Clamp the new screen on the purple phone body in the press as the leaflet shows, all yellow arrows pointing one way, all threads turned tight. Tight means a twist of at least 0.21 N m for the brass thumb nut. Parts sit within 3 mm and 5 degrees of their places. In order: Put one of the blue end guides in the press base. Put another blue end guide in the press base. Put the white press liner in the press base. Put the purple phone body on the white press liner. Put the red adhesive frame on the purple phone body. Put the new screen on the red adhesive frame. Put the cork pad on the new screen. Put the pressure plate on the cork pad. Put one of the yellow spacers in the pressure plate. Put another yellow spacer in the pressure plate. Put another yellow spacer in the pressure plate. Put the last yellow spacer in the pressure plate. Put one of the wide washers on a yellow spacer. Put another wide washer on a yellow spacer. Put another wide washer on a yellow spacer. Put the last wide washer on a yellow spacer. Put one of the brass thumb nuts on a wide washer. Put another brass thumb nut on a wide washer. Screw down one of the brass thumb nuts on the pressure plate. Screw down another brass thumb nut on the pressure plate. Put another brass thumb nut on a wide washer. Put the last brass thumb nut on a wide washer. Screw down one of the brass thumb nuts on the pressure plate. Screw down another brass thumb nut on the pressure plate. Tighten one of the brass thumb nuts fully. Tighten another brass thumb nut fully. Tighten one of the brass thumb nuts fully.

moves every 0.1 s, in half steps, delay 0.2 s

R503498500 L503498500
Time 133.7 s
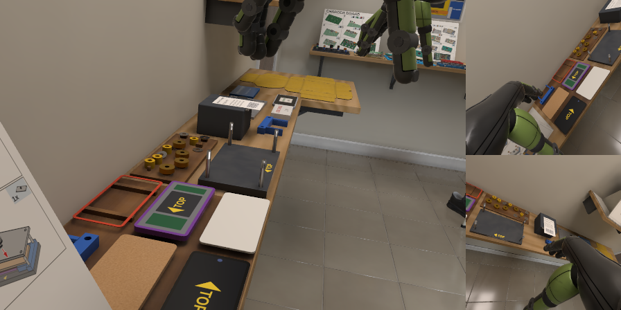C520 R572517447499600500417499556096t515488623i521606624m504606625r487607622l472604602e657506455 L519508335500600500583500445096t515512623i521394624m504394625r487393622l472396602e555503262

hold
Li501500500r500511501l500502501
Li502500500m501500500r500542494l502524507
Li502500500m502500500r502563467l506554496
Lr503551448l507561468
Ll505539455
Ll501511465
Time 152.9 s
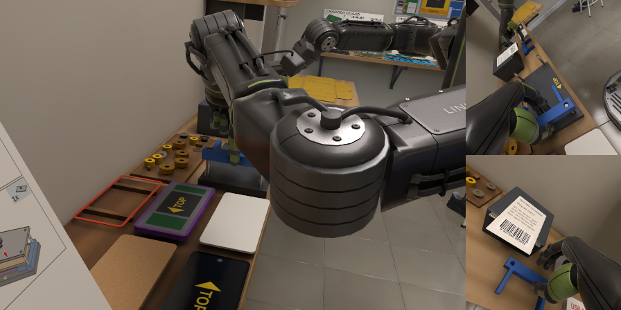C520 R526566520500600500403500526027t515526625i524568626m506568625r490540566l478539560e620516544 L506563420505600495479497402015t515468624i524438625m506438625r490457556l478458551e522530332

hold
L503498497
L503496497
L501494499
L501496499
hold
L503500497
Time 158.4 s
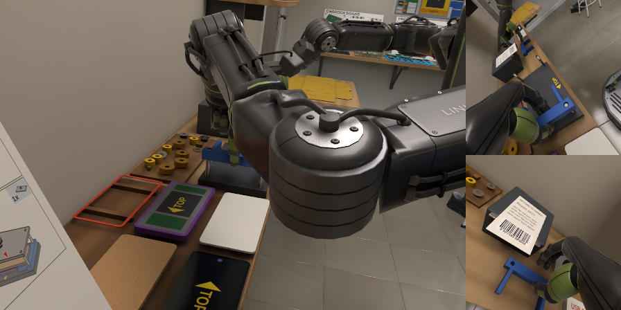C520 R526566520500600500403500526027t515526625i524568626m506568625r490540566l478539560e620516544 L506563420504600495478497403015t515468625i523438625m507438625r490457556l478458551e522531332

hold
L503498497
L503496497
L501494499500498500500
L501496499
L501498499
L501500499
L503500497500502500500
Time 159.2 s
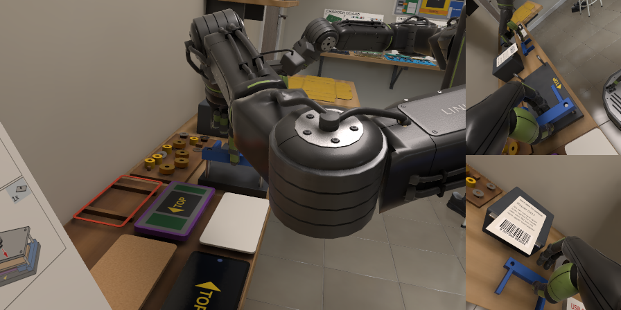C520 R526566520500600500403500526027t515526625i524568626m506568625r490540566l478539560e620515544 L506563420504600495479496402016t515468625i523438625m507438625r490457556l478458551e522531332

L503500497
L503502500
L503506500
L501510499
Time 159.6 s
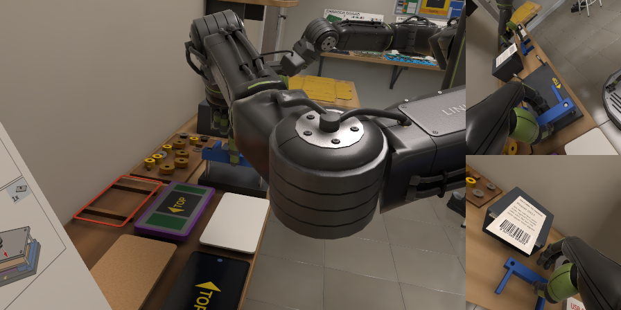C520 R526566520500600500403500526027t515526625i524568626m506568625r490540566l478539560e620515544 L506563420504600495478496402015t515468625i523438625m507438625r490457556l478458551e522531332

L501512499t501482494i500508498m499507498
L501498499
hold
hold
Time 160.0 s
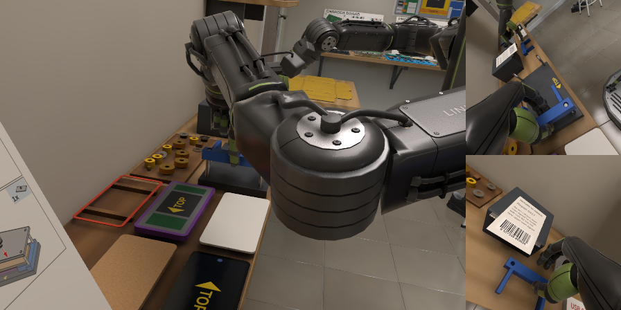C520 R526566520500600500403500526027t515526625i524568626m506568625r490540566l478539560e620516544 L506563420504600495478496402016t515468625i523438625m506438625r490457556l478458551e522531332

hold
hold
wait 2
L501496499500498500500
L501494499
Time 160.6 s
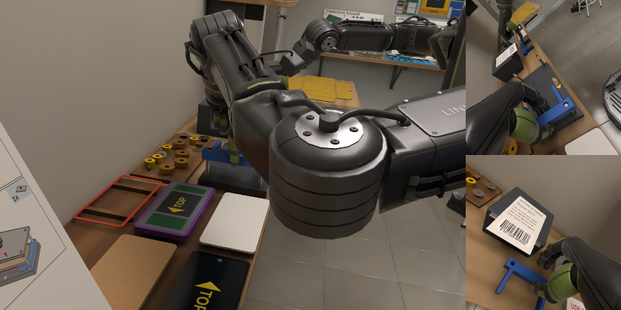C520 R526566520500600500403500526027t515526625i524568626m506568625r490540566l478539560e620516544 L506563420504600495478496402015t515469625i524438625m506438625r490457556l478458551e522531332

L501496499
L503498497
hold
L503500500500502500500
L501500499
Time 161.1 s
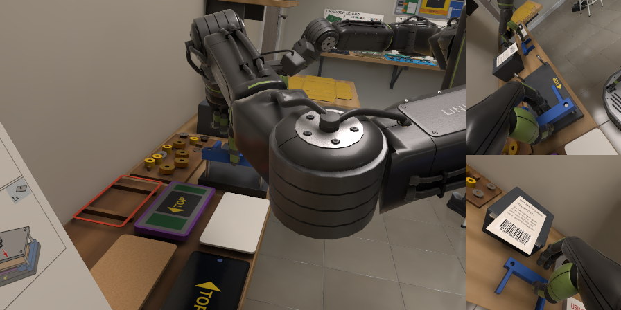C520 R526566520500600500403500526027t515526625i524568626m506568625r490540566l478539560e620515544 L506563420504600495479496402016t515468625i524438625m506438626r490457556l478458551e522531332

L501502499
L501506499
L501510499
L501514499
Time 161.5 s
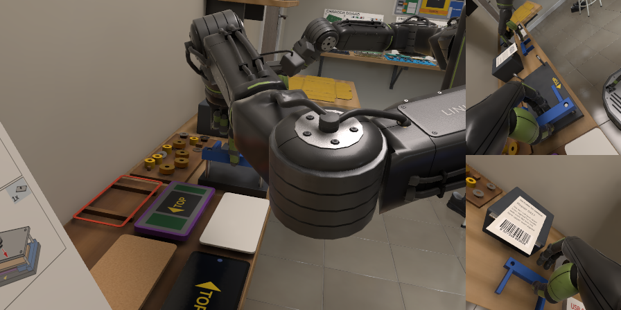C520 R526566520500600500403500526027t515526625i524568626m506568625r490540566l478539560e620515544 L506563420504600495478496402015t515469625i524438625m506438625r490457556l478458551e522531332

L501498499
hold
hold
hold
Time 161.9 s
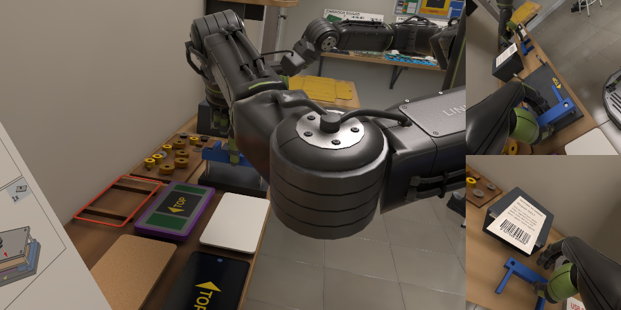C520 R526566520500600500403500526027t515526625i524568626m506568625r490540566l478539560e620516544 L506563420504600495478496402016t515469625i524438625m506438625r490457556l478458551e522531332

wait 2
L500498497501500499500
L500496497504500496500
L500496497506500497500
L501502496
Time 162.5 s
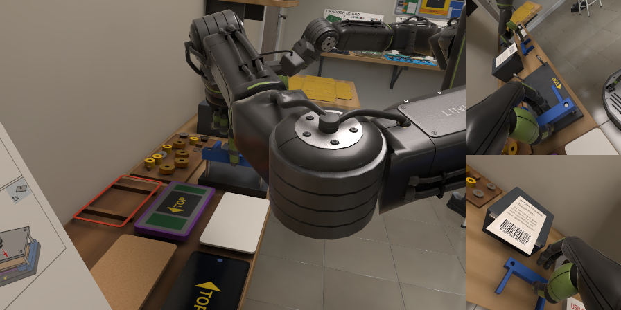C520 R526566520500600500403500526027t515526625i524568626m506568625r490540566l478539560e620516544 L506563420505600495478497402016t515469625i524438625m506438625r490457556l478458551e522531332

L503506497
L501508499
L501510499
L501512499
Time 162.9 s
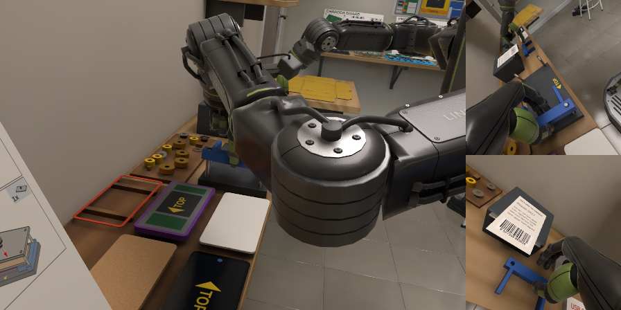C520 R526566520500600500403500526027t515526625i524568626m506568625r490540566l478539560e620516544 L506564420506600498478499402015t515469625i524438625m506438625r490457556l478458551e523532331

L501498499500500500500
hold
hold
hold
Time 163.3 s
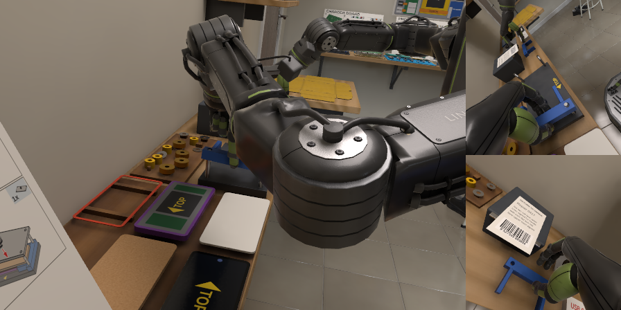C520 R526566520500600500403500526027t515526625i524568626m506568625r490540566l478539560e620516544 L506564420505600498478499402015t515468625i524438625m506438625r490457556l478458551e523533331

hold
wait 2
L501498499500498497500
L501494496500498494500
L501494496500498494500
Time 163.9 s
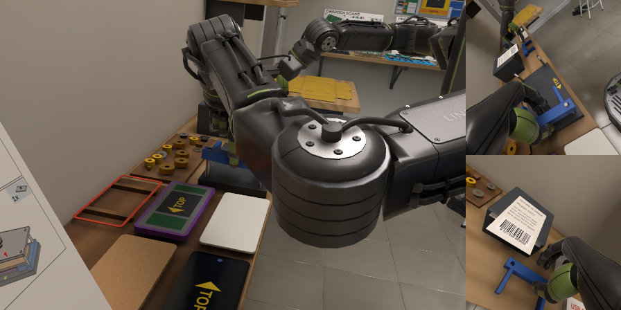C520 R526566520500600500403500526027t515526625i524568626m506568625r490540566l478539560e620516544 L506564420506600498479499402015t515468625i524438625m506438625r490457556l478458551e523533331

L501500499500498494500
L501504499
L501508499500500497500
L501510499t502482494i498509496
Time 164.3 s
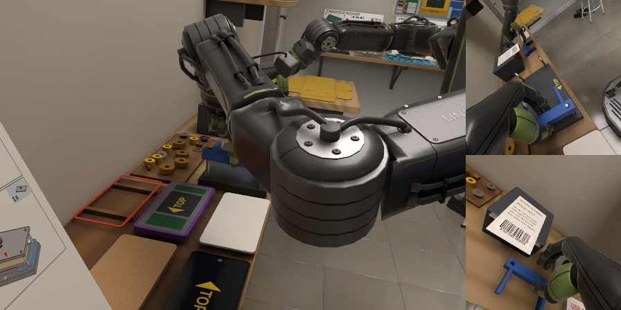C520 R526566520500600500403500526027t515526625i524568626m506568625r490540566l478539560e620516544 L506564420510599498480500402015t514468625i524438625m506438625r490457556l478458551e522533332

L503514497
L501498499
hold
hold
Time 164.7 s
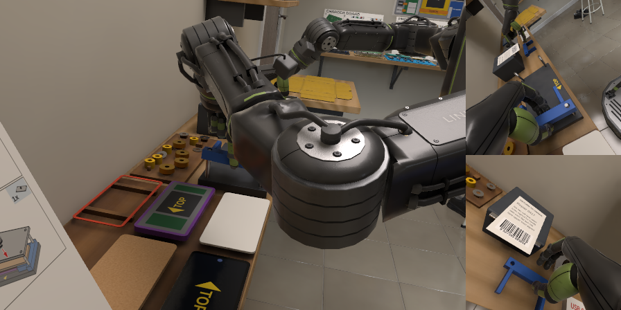C520 R526566520500600500403500526027t515526625i524568626m506568625r490540566l478539560e620515544 L506565420510599498480500402015t514468624i523438625m506438625r490457556l478458551e523533332

hold
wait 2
L501498496
L501494496500500497500
hold
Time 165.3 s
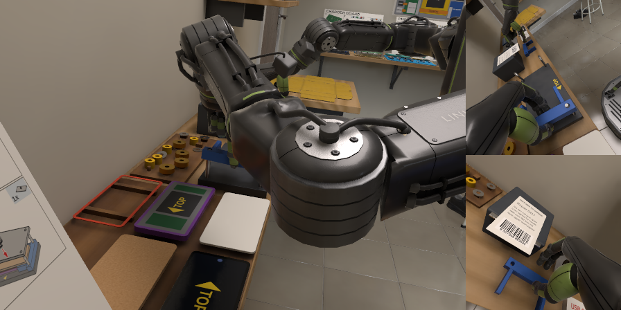C520 R526566520500600500403500526027t515526625i524568626m506568625r490540566l478539560e620516544 L506564420511599498480500402015t515468624i523438625m506438625r490457556l478458551e522533332

L501498499500500497500
L503504497500500497500
L503506497
L500508497499500499500
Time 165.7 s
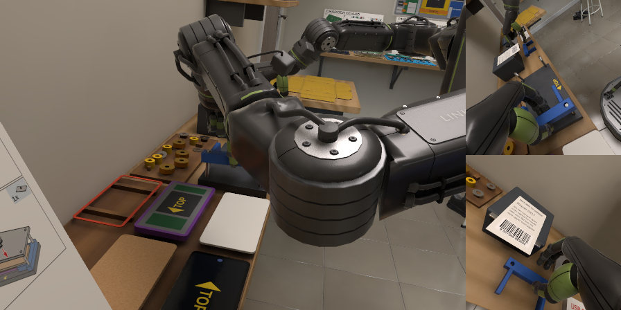C520 R526566520500600500403500526027t515526625i524568626m506568625r490540566l478539560e620516544 L506564420512599497480500402016t514468624i523438625m506438626r490457556l478458551e522533332

L500510497
L503510497
L503508497
L501508499
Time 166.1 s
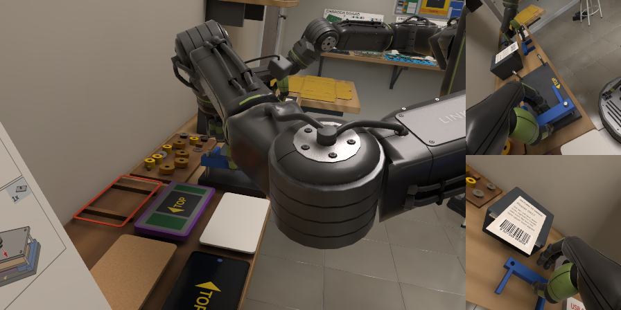C520 R526566520500600500403500526027t515526625i524568626m506568625r490540566l478539560e620515544 L506566420514599497480499402015t514468624i523438625m506438626r490457556l478458551e522534333

L501508499t503483495i499509497m500508496
L503510497
L503510497
L501510499
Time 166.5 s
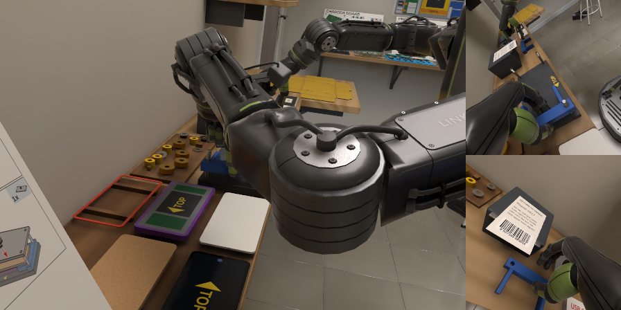C520 R526566520500600500403500526027t515526625i524568626m506568625r490540566l478539560e620515544 L506568420514599496480499402015t514468624i523438625m506438626r490457556l478458551e523535333

L501510499
L503508497
L501508496
L501506496
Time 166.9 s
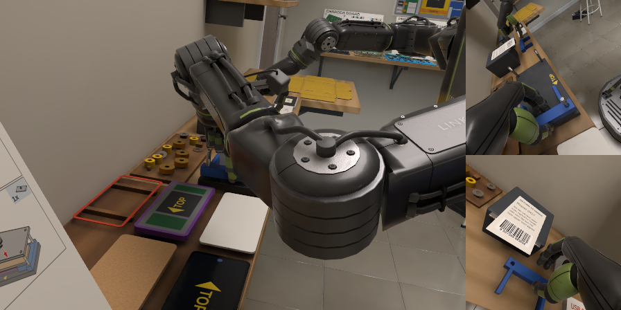C520 R526566520500600500403500526027t515526625i524568626m506568625r490540566l478539560e620515544 L506571420514599497480499402016t515468624i523438625m507438625r490457556l478458551e523536333

L501506496
hold
hold
L500498497500500500500
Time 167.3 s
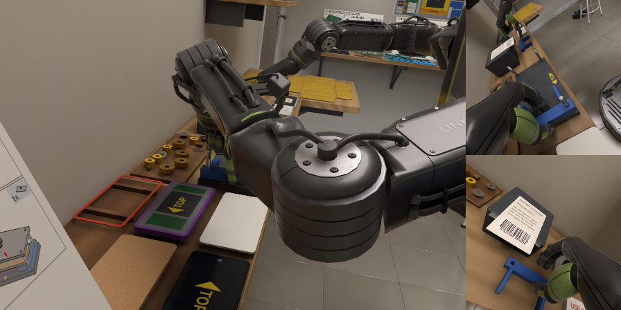C520 R526566520500600500403500526027t515526625i524568626m506568625r490540566l478539560e620515544 L506572420513599497480500402016t515468624i523438625m507438625r490457556l478458551e523537332

hold
hold
hold
L501498499500500500500
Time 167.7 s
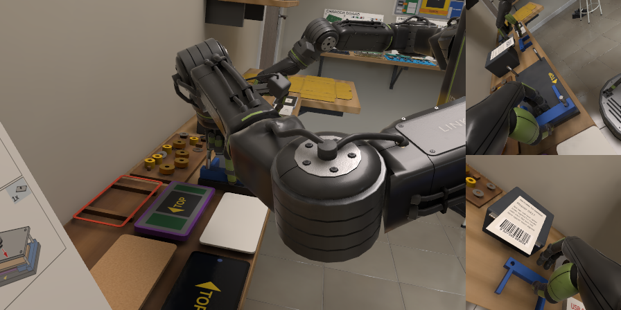C520 R526566520500600500403500526027t515526625i524568626m506568625r490540566l478539560e620516544 L506572420512599497480499402016t515468624i523438625m507438625r490457556l478458551e523537332

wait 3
Lt501487496i500506498m499506498
Lt500495499i500502499m500502499
Lt500501500i500499500m500499500
Lt500503500i499497500m500497500
Lt500505500i500495500m500495500
Lt500507500i500493501m500494500r500500503l500502504
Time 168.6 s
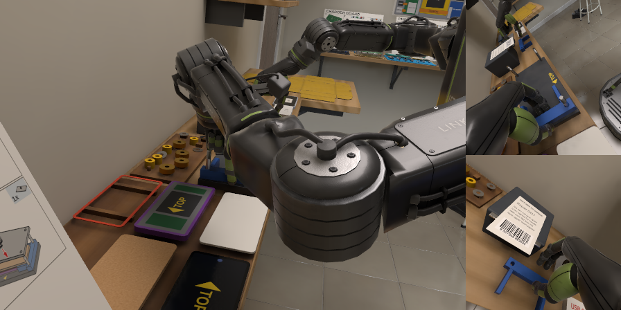C520 R526566520500600500403500526027t515526625i524568626m506568625r490540566l478539560e620516544 L506572420512599497480499402019t515470625i523436625m507436625r490457556l478458551e523537333

Lt500505500i500497501m500496500r500501504l500501503
Lt500502500r500502507l500502506
Li500501500r500501504
Lr500499504l500500504
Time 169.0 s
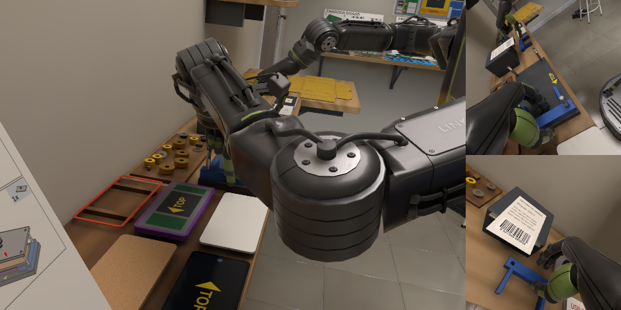C520 R526566520500600500403500526027t515526625i524568626m506568625r490540566l478539560e620516544 L506572420512599497480499402031t515476625i523431626m507431625r490458559l478460554e523537333

Lr500500502l501500504
Lr500500502l501500504
Ll501500504
R501500499 Lr500501501l500500503
R501518499 Lr500501501
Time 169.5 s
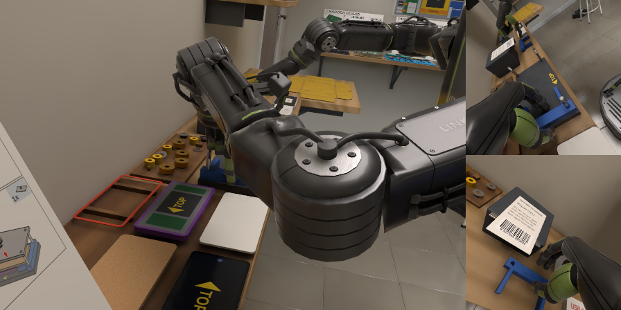C520 R526566520500600500403500526027t515526625i524568626m506568625r490540566l478539560e620516544 L506571420512599497480499402030t515476625i523431625m507431625r490459565l479461559e523537332

R501536499
R501540496
R500532497
R501518499 Ll500500501
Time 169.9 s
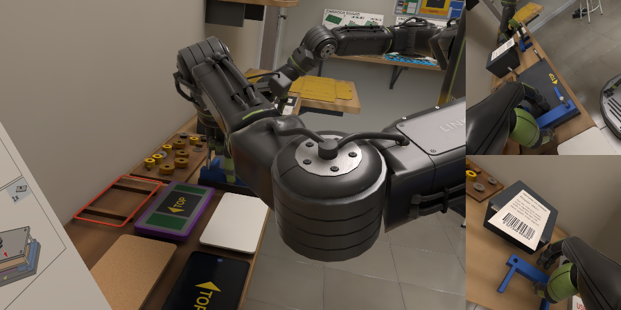C520 R526572520500600500403500526027t515526625i524568626m506568625r490540566l478539560e620516544 L506571420511599497480499402030t515476625i523431625m507431625r490460566l479461561e523537332

hold
hold
Rt500507500i500494500m500496501
hold
Ri500493500m500495500 Ll499500500
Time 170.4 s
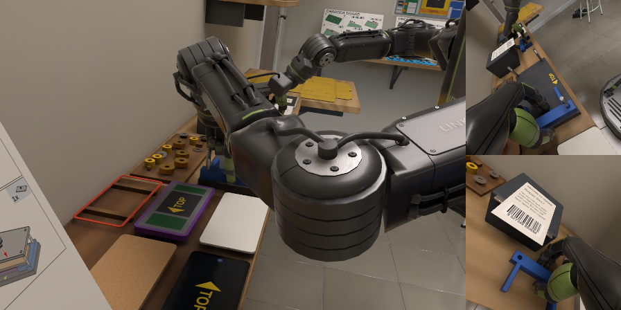C520 R526575520500600500403500526027t515526625i524568626m506568625r490540566l478539560e620517544 L506571420511599497480499402030t515476625i523431625m507431625r490460566l479461561e523537332

Rt500501499i500497499m500494499
Ri500498499m500494499
Rt501507498i499496499m500498499
Rt502515496i499494498m500497498r500500498l501500498
